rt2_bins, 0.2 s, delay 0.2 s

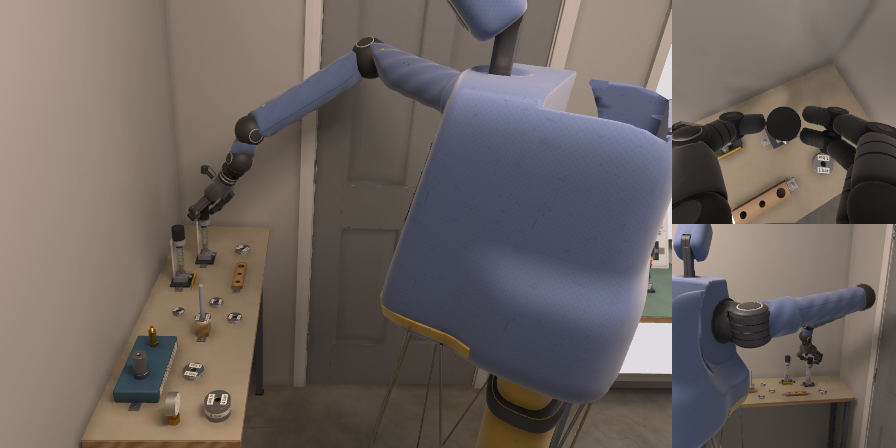R 955 -164 173, 59 4 -81, 8 -100 0, 42, tips 0 -34 159, 15 31 160, -15 31 160. Base. Camera -164 943 913, 44 -78 -44, -86 -51 6

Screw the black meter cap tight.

0 128 128 128 125 152 129 182 128 128 128 128 128 128 128 128 128 128 128 128
